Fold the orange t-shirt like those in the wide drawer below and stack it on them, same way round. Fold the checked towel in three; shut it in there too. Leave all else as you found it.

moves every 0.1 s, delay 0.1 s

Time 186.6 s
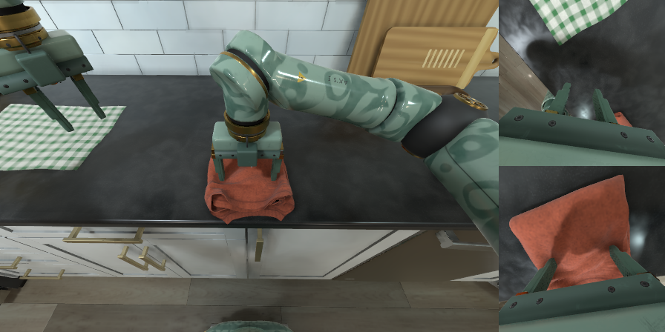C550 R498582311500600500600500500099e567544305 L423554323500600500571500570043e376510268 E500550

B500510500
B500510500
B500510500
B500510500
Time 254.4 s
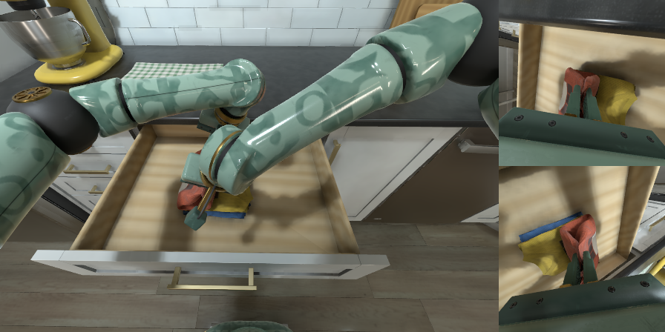C550 R473593314458582539411454500007e560516303 L473593345455588516589546499008e433542306 E500550

R510509499500500505500 L510509499500500504500e518497501
R510511499500500505500 L510510499500500504500
R510512499500500505500 L510511499500500505500
R510512500500500505500e522525502 L511512499500500506500
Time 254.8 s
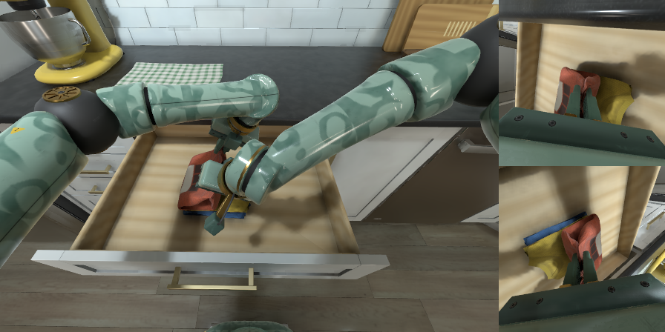C550 R477598314452578539415448500007e568524304 L477598345449585516586552500008e442543306 E500550

R511512500500500505500e525531500 L511512500500500505500
R511512499500500505500e524531498 L510512499500500505500
R509511498500500505500e522529496 L509510499501501505500
R506507499 L506506499
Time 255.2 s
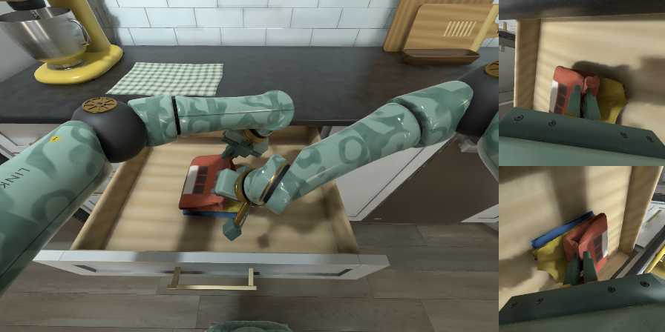C550 R482603314446575539419442501007e578537303 L482603345442580516581559500008e451547304 E500550

L502502499500500501500
R499500499500500501500
hold
hold
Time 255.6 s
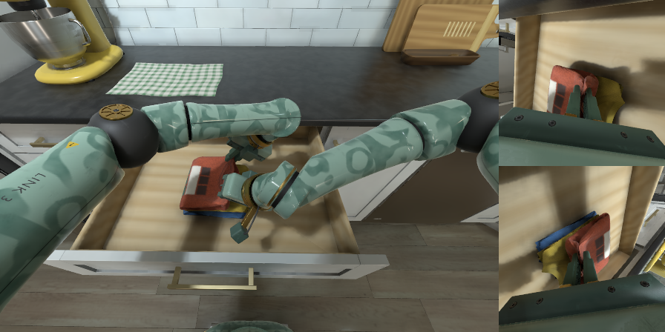C550 R483605314445573539420440501007e580539303 L483605345441579516580560500008e452547304 E500550

R500499500
hold
R500499500
R500499500
R500499500
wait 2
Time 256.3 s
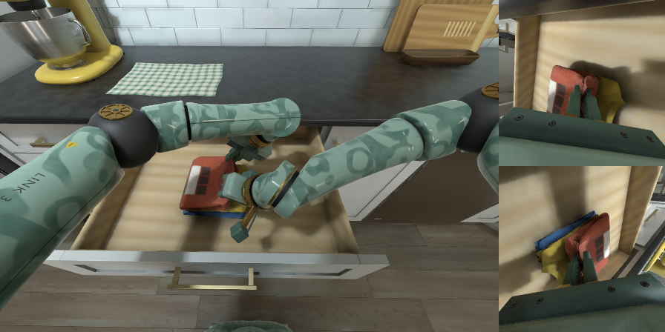C550 R483604314445573539420440501007e580539303 L483604345441579516580560500008e452547304 E500550

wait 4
R503503500500500501500 L503503500500500502500
R506506500500500503500 L506507500500500504500
R507508499500500504500 L508508499500500504500
R507508499500500504500 L507507499500500504500
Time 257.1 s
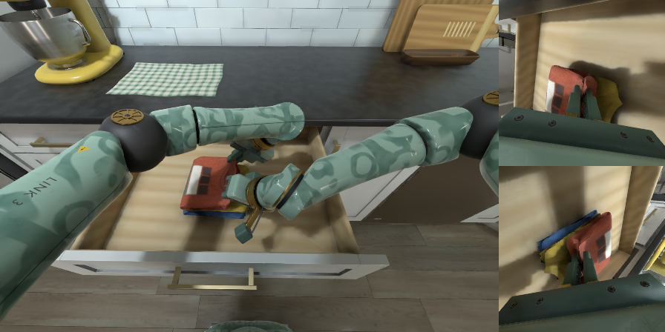C550 R485607314442571539423437501007e584543302 L485607345438577516578563500008e457550303 E500550

R506507499500500504500 L506507499500500504500
R506507499500500505500 L507508499500500504500
R507508499500500505500 L507508499500501504500
R507507499500500504500 L506507500501501504500
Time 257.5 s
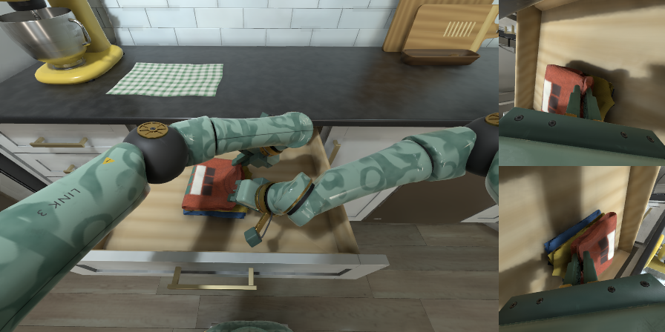C550 R488610314437567539427432501007e590549298 L488611345433573516573568499008e465553300 E500550

R504504499e508511495 L504504499
hold
L499500500500500500500
hold
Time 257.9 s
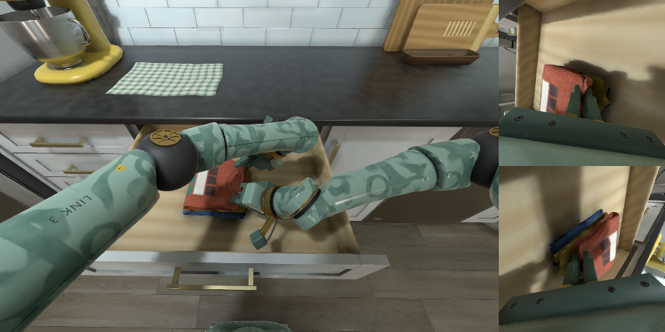C550 R489611314436566539428430500007e592552297 L489611345432571516572569500008e467554299 E500550

R500500500
hold
hold
R500501499
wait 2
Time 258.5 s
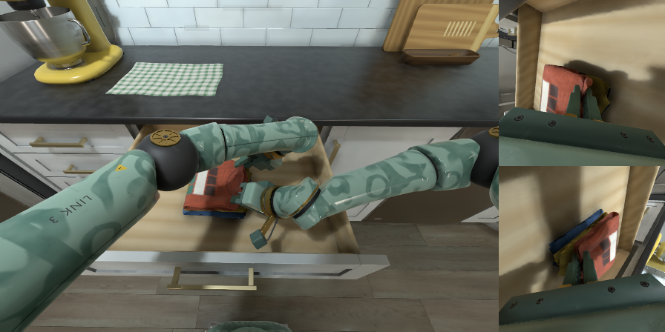C550 R489611314436566539428430500007e592552297 L489611345432571516572569500008e467554299 E500550

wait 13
R500500500
hold
hold
hold
hold
hold
hold
hold
hold
L500500500
R502499500500500499500 L502499500500500499500
R505498500500500498515 L504498499500500498514
R504498499 L504498499
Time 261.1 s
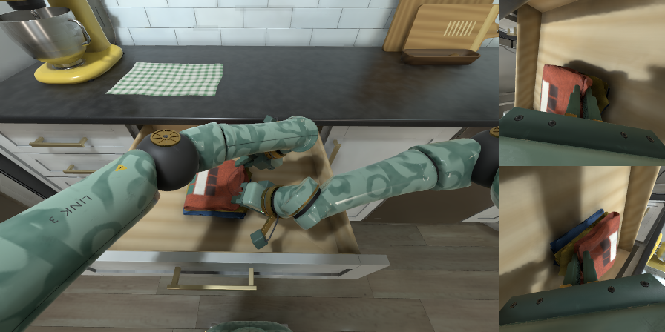C550 R490611314437567539427432501022e593551297 L490611345433572516573568500022e467554298 E500550

R502497499 L503498500500500499510
R504494500500500498500 L505495500500500498500
R507491500500500496503 L508491499500500497500
R509490499500500496500 L509489499500500496500
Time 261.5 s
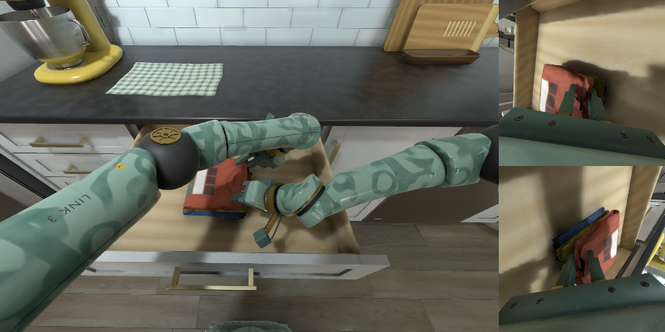C550 R492609314439569539425434501025e593547297 L492609345435574516575566500024e468552298 E500550

R510490499500500496500 L509490499500500496504
R509491500500500496500 L509490500500500496500
R509490500500500496503 L509490500500500496500
R509490500500500496500 L509490499500500496500
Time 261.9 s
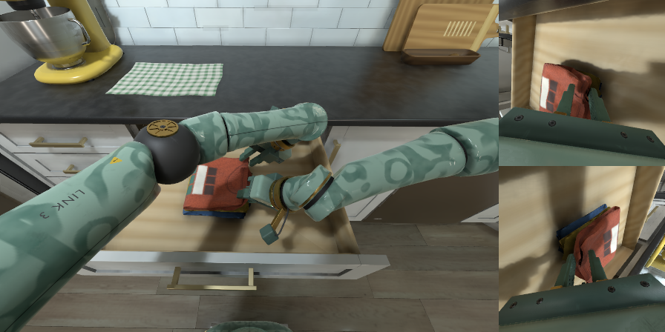C550 R496605314443573539421438501028e595540297 L496605345439578516579561500028e469549299 E500550

R509489499500500495500 L509489499500500496503
R507486500500500493500e494472502 L507486499500500494500
R505483500500500491503 L505483499500500491500
R504482499500500489500 L504481500500500489500
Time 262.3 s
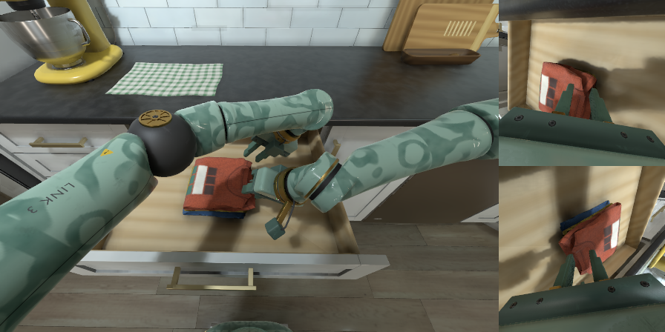C550 R499599314451578539416446501031e593529297 L499599345447583516584554500031e466545301 E500550

R504481499500500489500 L505481500500500489500
R505481500500500489500 L505481500500500490500
R505481500500500489500 L504481499500500489503
R502479500500500490500 L502479499500500490500
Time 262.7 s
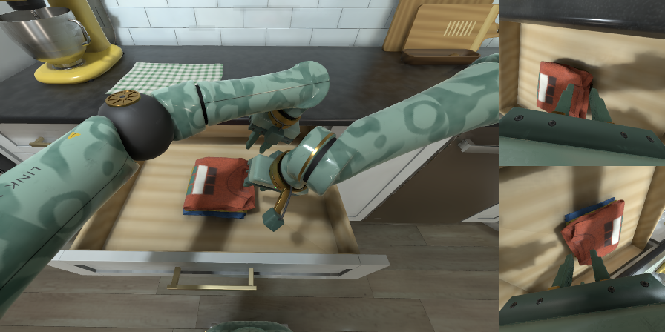C550 R502590314466586539407463501031e587514297 L502589344464592517593537499034e458540303 E500550

R500476500500500491503 L500477500500500491500
R500475500500500491500 L500475500499499491500
R500476500500500491500 L500475499499500491500
R500476500500500491500 L500476499500500491500
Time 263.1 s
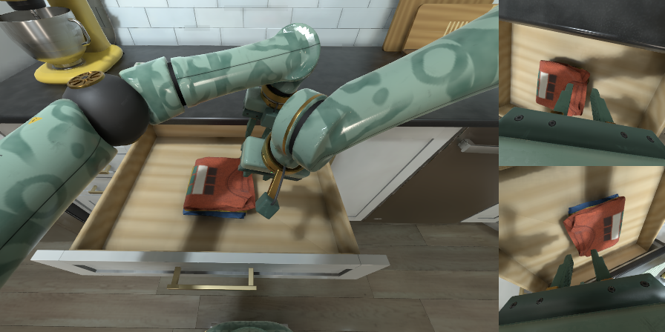C550 R502580314477589539403475500034e580501293 L502580344475596516597525499034e451535305 E500550

R499477500500500492500 L499477500500500492500
R499485499500500495500 L499486500500500495500
L500495500
hold
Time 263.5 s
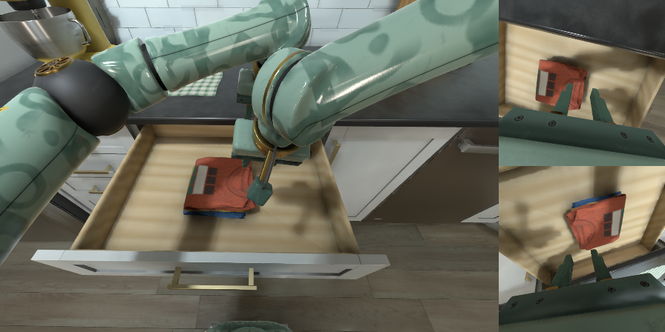C550 R502574314484591539402482500034e577495290 L502574345483597516599517499034e447533305 E500550

hold
R515496502501496497507 L489499495497500498497
R531492504501491494515 L478498491494499495494
R536491505501489493500 L475498489492499494500
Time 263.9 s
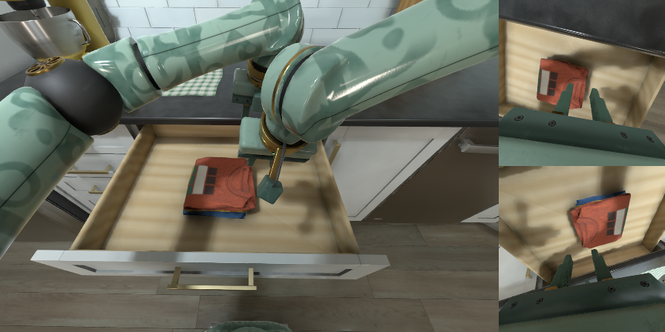C550 R508572315485591539401487493049e584495288 L497573343487598512599514499028e440533306 E500550

R535492505501489493509 L475498489492499495497
R535492505501489493500 L474499490492499495500
R536491505501489493508 L474498490492500494500
R536491505501489492500 L474498489492500494500
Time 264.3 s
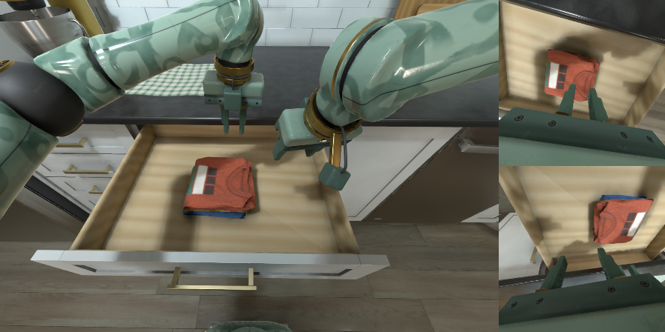C550 R524568317488592538403497476066e599498282 L486573338495600500600505499025e426534305 E500550

R535492505501489492500 L476499487493499495493
R532493506503488493500 L484501479494499497500
R530495507504487493500 L493503469495500500496
R529495508505487493500 L498503464496500501500
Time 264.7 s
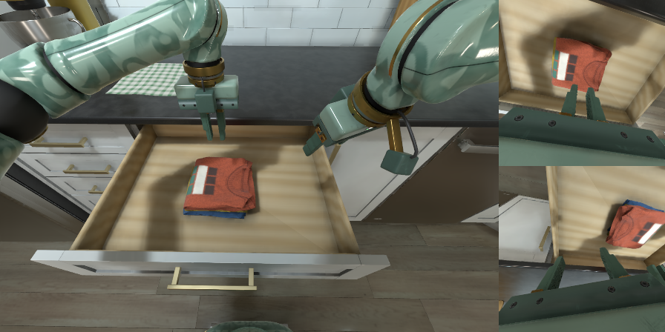C550 R539565320490591540410508458066e612503274 L479573329500600491600500500014e415534303 E500550

R528495508505487493500 L498503463496500500496
R528495508505487493500 L497504462495500500500
R528495508505487493500 L497505463495500500500
R528495508504487492500 L498504463496500500500
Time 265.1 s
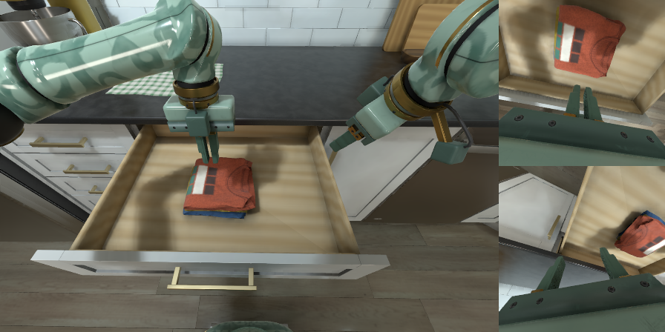C550 R551563324490589545421521442066e621510266 L478575313501599486600499500009e409534300 E500550

R528495508504487492500 L498504463496500501491
R528495508505487493500 L498504463496501501500e495504498
R528496508505487494500 L498504463496501500500
R522496507506487494500 L500506465495500500500
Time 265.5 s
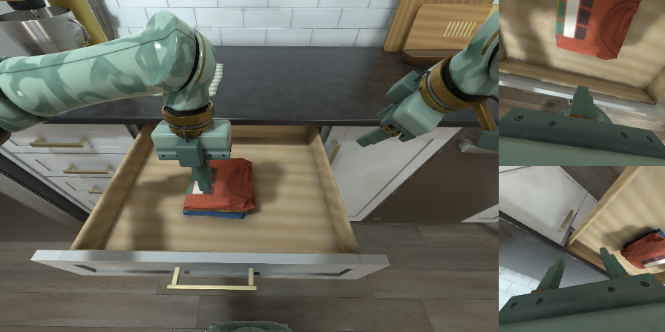C550 R565561328490586549440534428066e628518259 L476578296500598480600500499000e406535299 E500550

R515496507508486495500 L502508467495500500500
R512497507508486496500 L503509467496500500500
R511497506507486496500 L503509468496500500500
R511497506508486496500 L503509468496500500500
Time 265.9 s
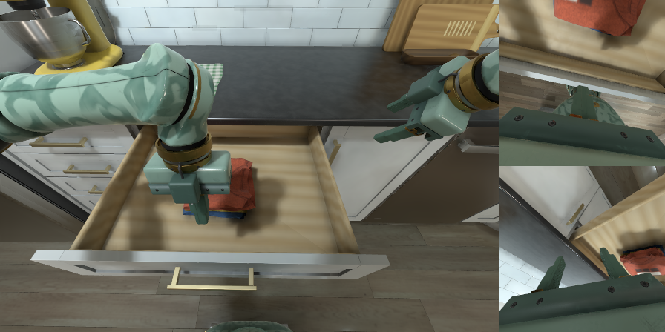C550 R570560331485582556456545422066e632524252 L478581283500597475600500499000e406538299 E500550

R512497506508486496500 L503509468496500500500
R512496505508487496500 L503508468497500500500
R511497505507488496500 L502509470497500500500
R507498503504492497500 L502511478
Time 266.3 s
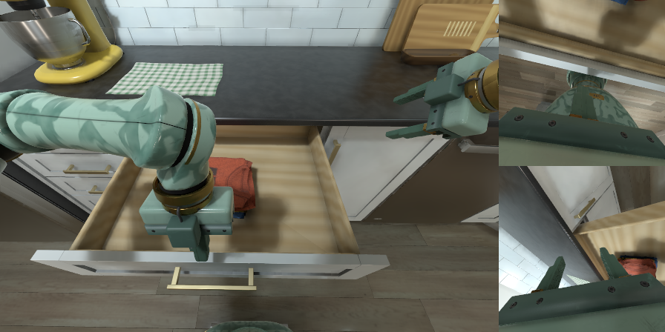C550 R576559334477576561477557421066e634529246 L479586268500595470600500500000e408541300 E500550

L503513487
L503514491
L502515492
L501515495e502517498
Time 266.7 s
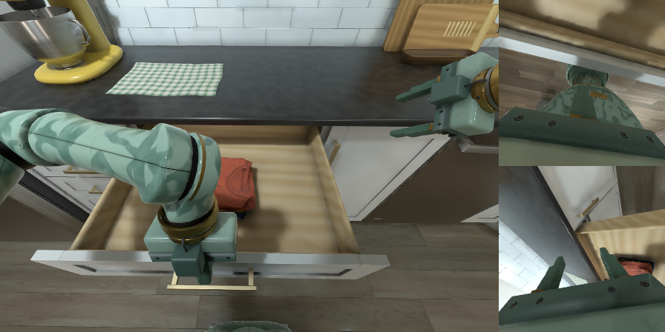C550 R576559334477576561478557421066e635529246 L480592264500595470600500499000e411547301 E500550

L500515499502500500500
L500516501
L500515501502500500500
L500509501
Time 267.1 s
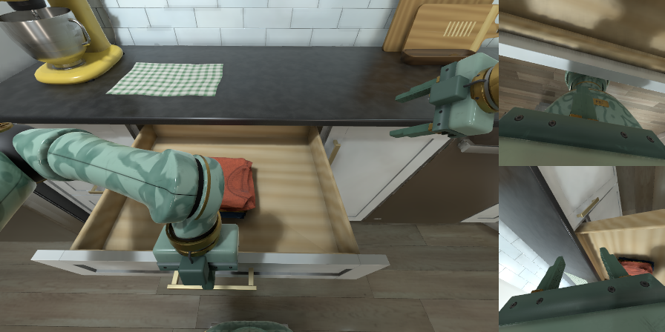C550 R576559334477576561478557421066e635529246 L480599265500596472600500499000e411553300 E500550

hold
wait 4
R499499499
hold
hold
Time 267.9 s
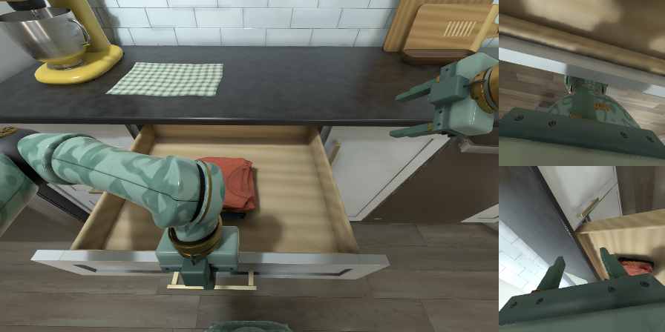C550 R575559334477576561478557421066e635529246 L480600265500596472600500499000e411554300 E500550

hold
L500500506503500500500
L500500513506500500500
L500500515506500500500
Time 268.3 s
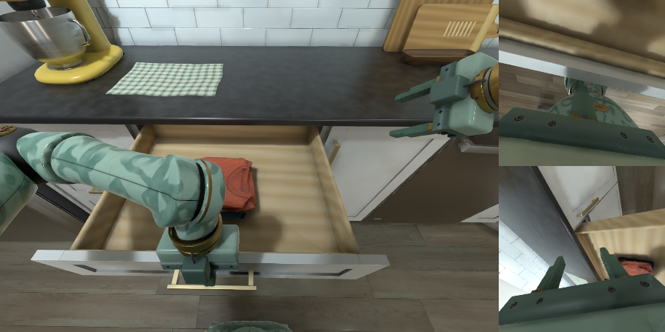C550 R575559334477576561478557421066e635529246 L480600268500597476600500499000e411553300 E500550

L500501514506500500500
L500501514506500500500
L500501517507500500500
L500501521509500500500
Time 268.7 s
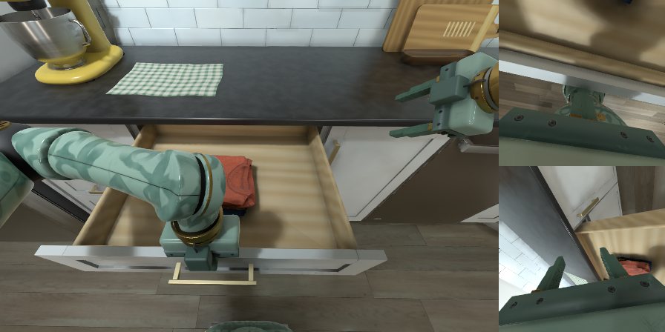C550 R575559334477576561478557421066e635529246 L480600275500599487600500499000e411551300 E500550

L500501524511500500500
L500501525512500500500e498500500
L499501525512499500500
L499501525511499500500
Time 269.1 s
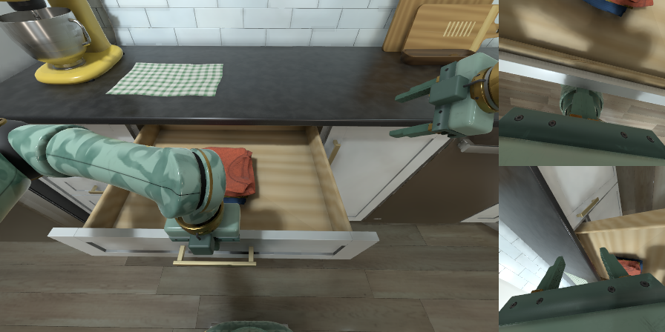C550 R575559334477576561478557421066e634529246 L480601286500600504600500500000e410550300 E500550

L500501525511500500500
L500501524512500500500
L500500525512500500500
L500500529511500500500
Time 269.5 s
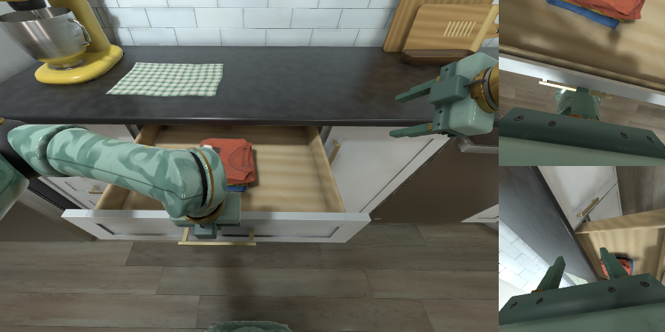C550 R575559334477576561478557421066e635529246 L480601295500598520600500500000e410550300 E500550

L500501533511500500500e497509497
L500501535511500500500e497512496
L500501534511500500500
L500500534511500500500
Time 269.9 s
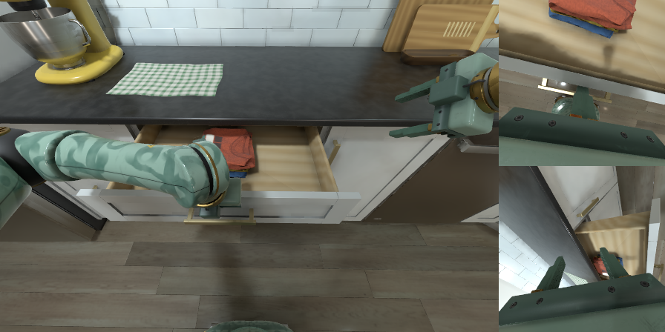C550 R575559334477576561478557421066e635529246 L480602310500593536600500499000e409554299 E500550

L500500534511500499500
L500500534511500499500
L500500533511500500500
L500500534511500500500
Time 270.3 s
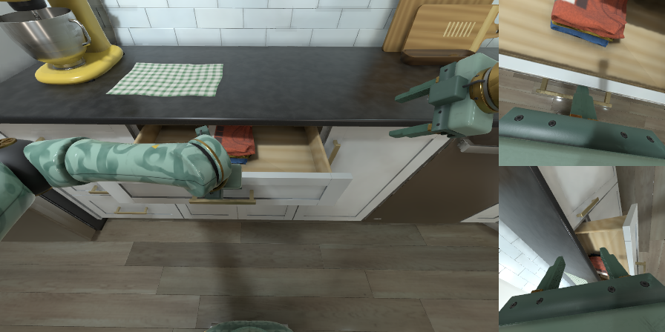C550 R575559334477576561478557421066e635529246 L480602327500585553600500499000e408558297 E500550

L500500533511500500500
L500500532509500500500
L500500530508500500500
L500500529507500499500
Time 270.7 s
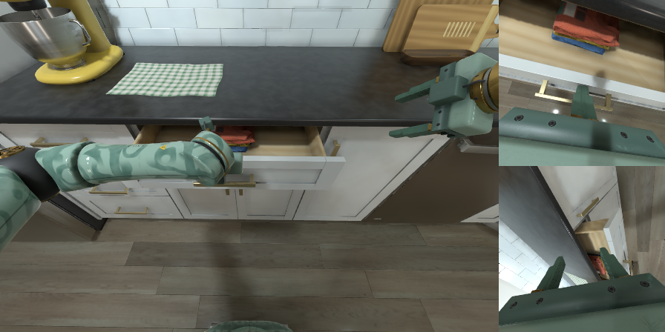C550 R575559334477576561478557421066e635529246 L480602341500577564600500500000e409561297 E500550

L501500529507500499500
L501501529507500500500
L500501529507500500500
L500501529507500500500
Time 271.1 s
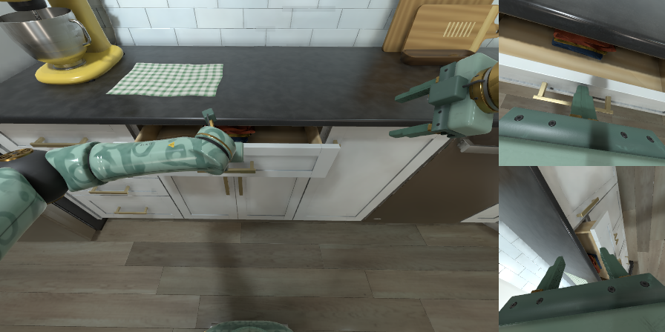C550 R575559334477576561478557421066e635529246 L481603353500571570600500500000e411563297 E500550

L500500528506500500500
L500500522504501500500
L500499517503501499500
L500499514502500499500
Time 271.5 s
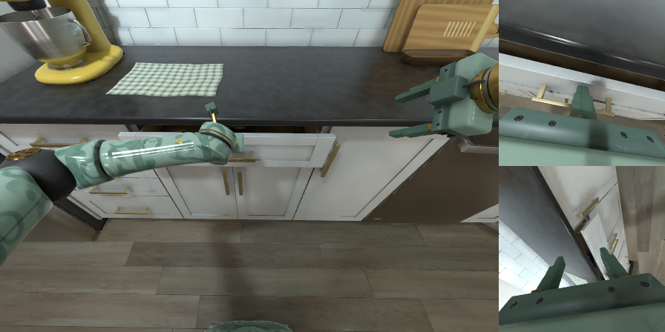C550 R575559334477576561478557421066e634529246 L481603363501566575600500499000e412563297 E500550

L500499513502500500500
L500499514502500500500
L500500513
L500500508501500500500
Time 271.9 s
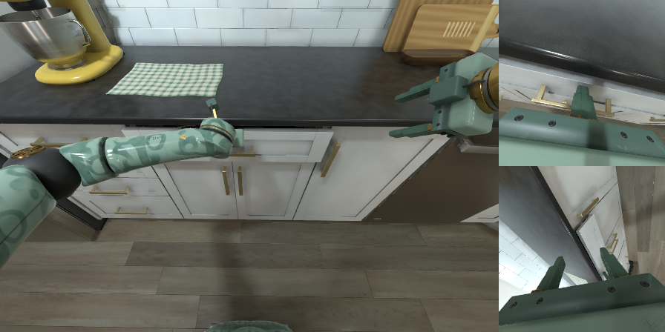C550 R575559334477576561478557421066e635529246 L481603369501565576600500499000e414562298 E500550

hold
hold
L498495490
L497490481
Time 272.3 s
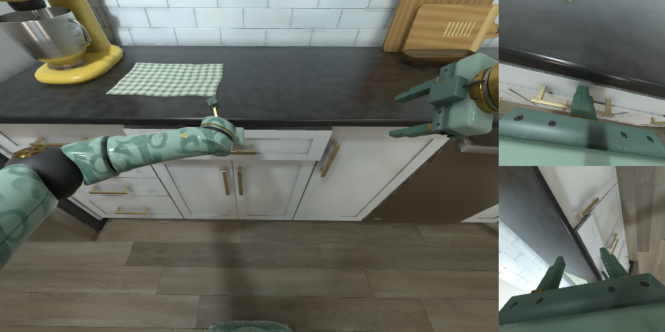C550 R575559334477576561478557421066e634529246 L480602368501564577600500499000e413562298 E500550

L497488477
L496487479499500500511
L494482483497500500500
L490476487495500500511
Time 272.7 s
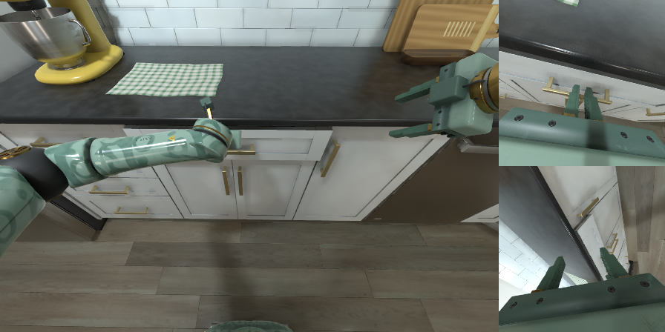C550 R575559334477576561478557421066e635529246 L478596359501565576600500499011e409560297 E500550

L489473488494500500500
L489473488494500500511
L489473488494500500500
L487473491493500501518
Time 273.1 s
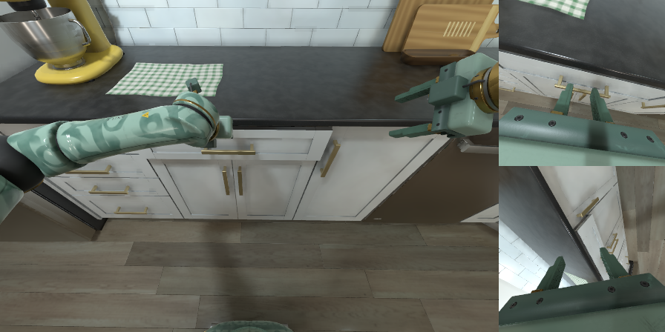C550 R575559334477576561478557421066e635529246 L474584354501572570600499499033e404553297 E500550

L479473500494500501500
L472475510495499500519
L468475515494499500500
L468475515494500500518
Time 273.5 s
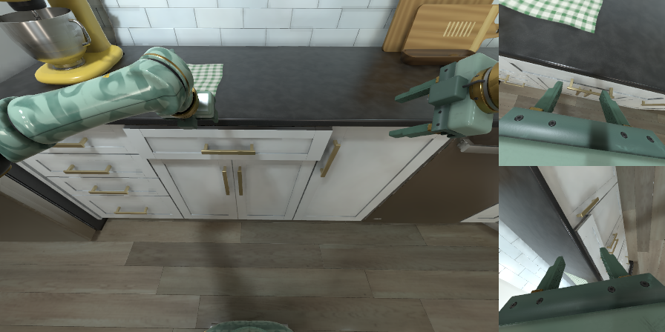C550 R575559334477576561478557421066e635529246 L462573357500578563600500500070e397545294 E500550

L469475514495500500500
L470477513496500500500
L482485508497500500500
hold
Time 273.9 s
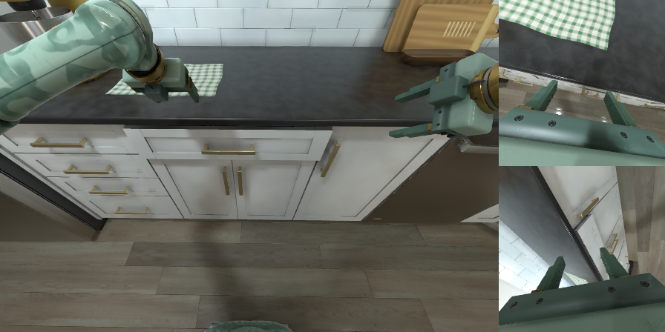C550 R576559334477576561478557421066e635529246 L451564362501582557600500499088e393540292 E500550

L500499500
hold
hold
B502500500
B504501500
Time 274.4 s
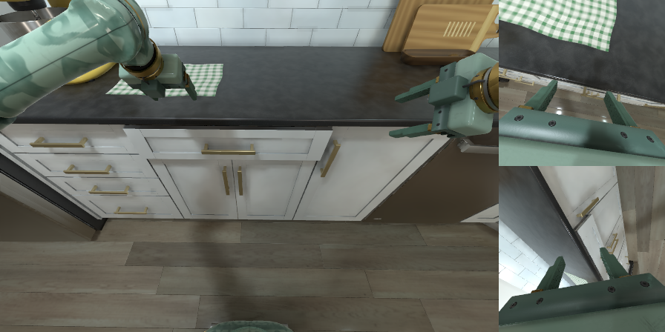C550 R575559334477576561478557421066e635529246 L451564362500582557600500500088e393540292 E500550

B507502500
B511503500
B514504500
B516505499
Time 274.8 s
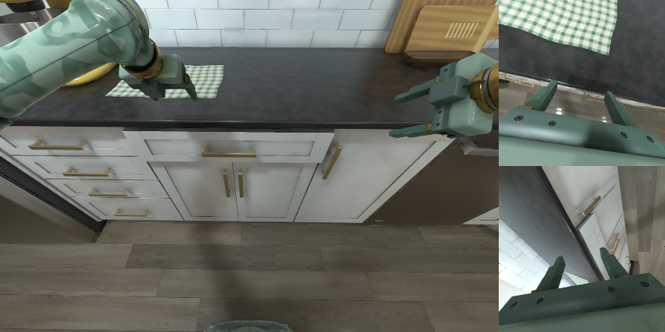C550 R575559334477576561478557421066e634529246 L451564362500582557600500500088e393540292 E500550

B518505499
B520506499
B522506500
B523506500
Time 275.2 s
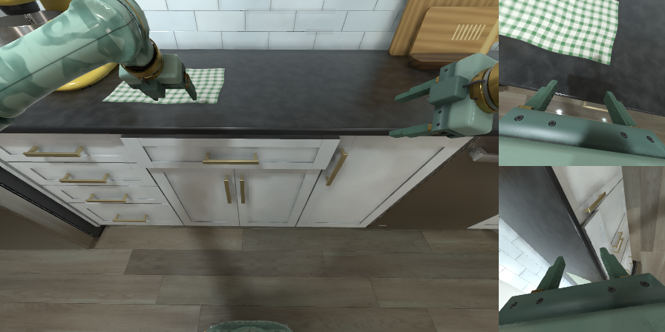C550 R575559334477576561478557421066e635529246 L451564362500582557600500500088e393540292 E500550

B523506500
B524507499
B524507499
B523507499
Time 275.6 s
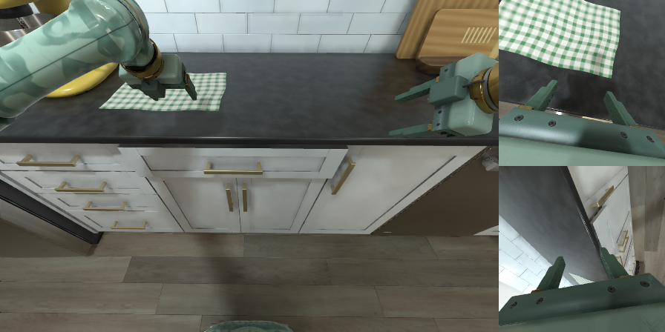C550 R575559334477576561478557421066e635529246 L451564362500582557600500500088e393540292 E500550

B522506500
B520505500
B519505499
B517505499
